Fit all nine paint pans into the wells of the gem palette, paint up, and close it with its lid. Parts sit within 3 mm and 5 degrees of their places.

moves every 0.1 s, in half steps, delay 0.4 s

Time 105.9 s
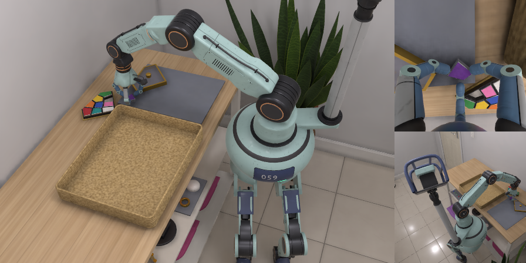C545 R418809610500600500414500448039t500471632i523513632m477514632e482705569

Rt500502499i495497498m505497498
Rt500504498i494496497m506496497
Ri494496497m506496497
Rt500505498i493497497m507497497
Ri492497496m508497496
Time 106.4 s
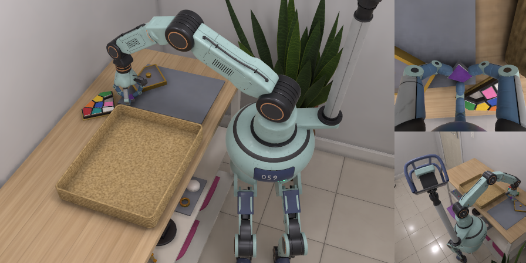C545 R418809610500600500414500448032t500476632i521512632m480512632e482705569

R500498500t500505498i491496496m509496496
R500488500t500506497i490496495m509496495
R500474500501500501500i489495494m510495494
R492454500504502507500t500507497m511495494
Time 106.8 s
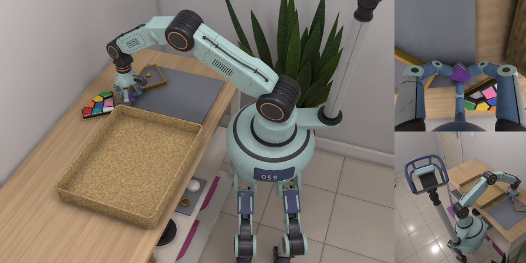C545 R418809610500600500414500448030t500477632i520511632m480511632e482705569

R479440500506506513500i488494493m512494493
R453444502510516523500t500507496i487494492
R428462503513524529500t500508496i486494492m513494492
R413482505506526516500
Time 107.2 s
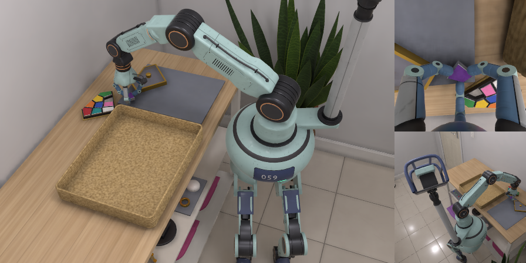C545 R418805610499600500414499449030t500477632i520511632m480511632e484702568

R415496507496526498500t500509495i485493491m514493491
R439508507493518490500
R464514502496510493500
R487510501
